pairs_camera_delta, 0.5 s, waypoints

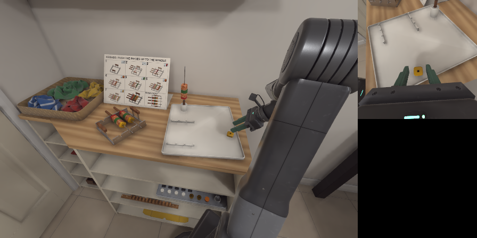R 263 35 724, -61 40 69, 42 -57 70, 45. Base. Head 40 39. Camera 673, 0 -78 -63

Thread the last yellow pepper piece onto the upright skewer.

position x=-7 y=+33 z=+31 rotation rx=-0.1 ry=+0.0 rz=+0.0 | base forward=+0 left=+0 turn_left=+0.0 | head pan=-0.1 tilt=+0.0
